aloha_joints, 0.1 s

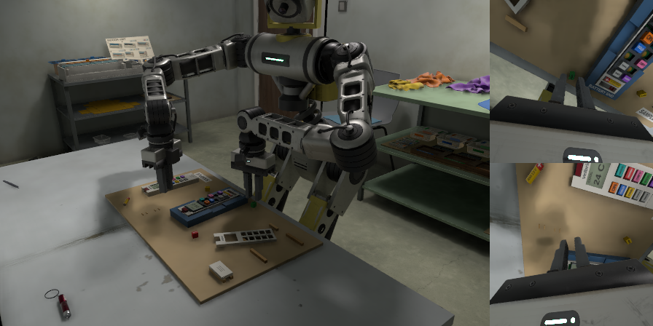R joints 81 17 -96 83 -97 80 -48, 469 -42 786, 0 0 -100, -91 -41 0, 14. L joints 59 41 -85 129 -118 93 104, 290 115 762, -1 1 -100, 30 -95 -1, 20. Torso joints 338. Base. Camera 895 872 1250, -56 -74 -38, -79 61 -2
[1.025, 0.707, -1.485, 2.243, -2.058, 1.616, 1.809, 0.18, 1.417, 0.304, -1.676, 1.440, -1.699, 1.404, -0.835, 0.13, 0.338, 0.000, 0.000, 0.000]

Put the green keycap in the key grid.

[1.024, 0.706, -1.485, 2.243, -2.060, 1.614, 1.811, 0.18, 1.425, 0.367, -1.672, 1.317, -1.666, 1.390, -1.270, 0.13, 0.338, 0.000, 0.000, 0.000]
